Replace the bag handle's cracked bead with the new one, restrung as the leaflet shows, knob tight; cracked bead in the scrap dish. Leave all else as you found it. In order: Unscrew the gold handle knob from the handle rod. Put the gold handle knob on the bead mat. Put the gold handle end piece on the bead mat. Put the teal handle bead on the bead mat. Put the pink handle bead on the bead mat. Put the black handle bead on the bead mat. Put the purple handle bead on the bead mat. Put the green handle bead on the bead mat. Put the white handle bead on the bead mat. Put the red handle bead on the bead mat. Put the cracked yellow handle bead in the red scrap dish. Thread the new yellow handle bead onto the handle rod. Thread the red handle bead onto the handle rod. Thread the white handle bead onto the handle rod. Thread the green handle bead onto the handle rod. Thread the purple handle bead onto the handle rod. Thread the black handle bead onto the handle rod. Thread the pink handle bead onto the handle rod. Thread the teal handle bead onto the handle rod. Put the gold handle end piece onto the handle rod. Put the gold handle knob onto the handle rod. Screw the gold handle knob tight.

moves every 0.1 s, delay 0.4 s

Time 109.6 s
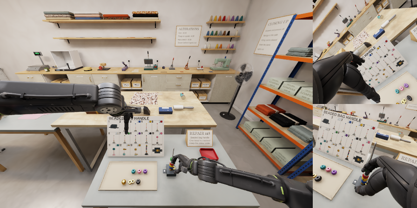C531 R524644328450587499497500600038t512514605i520564605m505565606r492534555l482533550e610589271 L467578339500600500502500400081t513510603i518411604m503410605r489410602l476412586e400524281

R481510506501499500500
hold
hold
hold
hold
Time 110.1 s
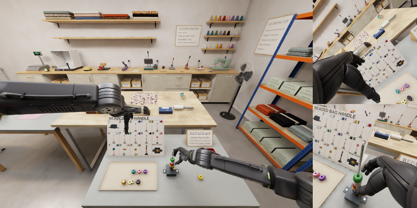C531 R525649341450587497496501600038t512514605i520564605m505565606r492534555l482533550e607588276 L467579338500600500502500400081t513510603i518411604m503410605r489410602l476412586e400524281

hold
R499499499
hold
R498499498
hold
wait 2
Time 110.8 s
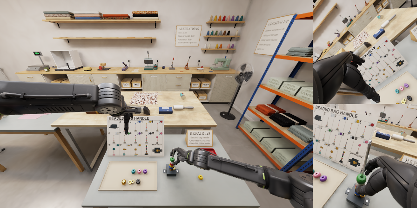C531 R523650341450587498496500600038t512514605i520564605m505565606r492534555l482533550e605590277 L467578338500600500502500400081t513510603i518411604m503410605r489410602l476412586e400524281

R500499500500501500500t500504500i500497500m500497500
R501499500500502500500t500509500i500492500m500491500
Rt500507500m500493500
Rt501507499i499497500m500497499
Rt500502500i499498500m500497500
R500497499m500499500
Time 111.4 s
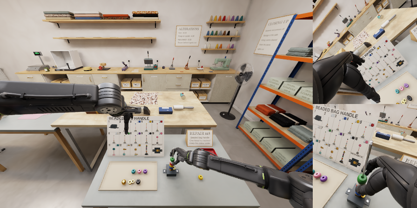C531 R523649341450586498497500600031t512517605i520561605m505561606r492534555l482533550e605590277 L467578338500600500502500400081t513510603i518411604m503410605r489410602l476412586e400524281

R500485499t500506498i500496499m500496499r500500499
R499469499t501513496i500494498m500494497r500500497l500500498
R499450499t501516495i499493498m500493497l501500498
R499436498t501514496e510468505
R499427498i499493498m500493498r500500498l501501498
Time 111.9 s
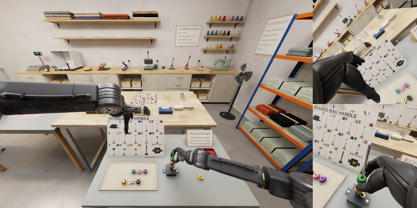C531 R523648341450587499498500600023t512522605i520557605m505557606r492534555l482533550e605590277 L467578338500600500502500400081t513510603i518411604m503410605r489410602l476412586e400524281

R495427496r500500498
R478442490500499500500r500500498l500500498
R458463483500497500500
R442485477500496500500r500500498l500500498e469506531
R436504475500496500500
